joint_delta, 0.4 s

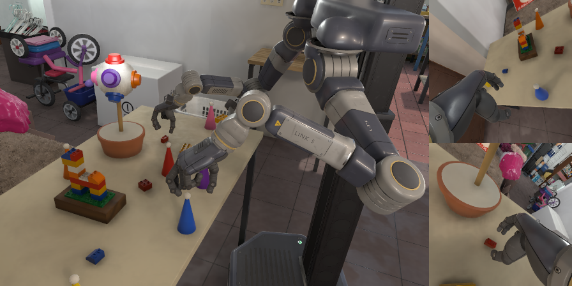R joints 29 33 -60 86 -2 -81 56, 557 -168 810, 0 0 -100, 91 -41 0, 46, tips 15 16 124, 24 77 126, 7 77 125, -10 40 66, -21 39 59. L joints 105 62 -83 122 56 -75 20, 377 390 952, 0 0 -100, -99 -17 0, 56, tips 15 -11 124, 24 -82 125, 7 -82 125, -10 -40 66, -21 -39 60. Torso joints 574. Base. Camera 316 1010 1422, 3 -87 -49, -100 -6 5

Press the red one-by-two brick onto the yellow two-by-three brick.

R503489496488491519502496t500504500i500496500m500496500r500500499l500500500 L500500500500500500500501t500501500i500500500m500500500r500500500l500500500 B500500500
